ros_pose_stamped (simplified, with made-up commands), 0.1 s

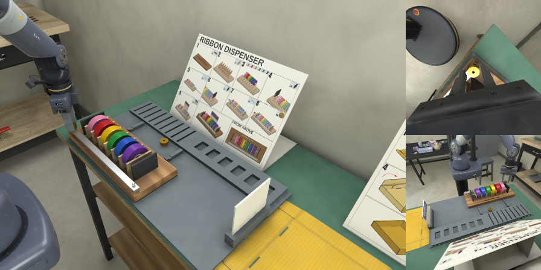R 373 290 71, 0 0 -100, 55 84 0, 35. Base. Camera 121 -549 637, 55 56 -61, 72 -70 1
pose: {position: {x: 0.3729, y: 0.2904, z: 0.0707}, orientation: {x: 0.287, y: 0.958, z: -0.001, w: 0.001}}
gripper: {position: 0.0353}
base: {forward: 0.0000, left: 0.0000, turn_left: 0.000}

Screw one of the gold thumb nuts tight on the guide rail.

pose: {position: {x: 0.3726, y: 0.2906, z: 0.0684}, orientation: {x: 0.043, y: 0.999, z: -0.001, w: 0.001}}
base: {forward: -0.0002, left: 0.0000, turn_left: 0.000}
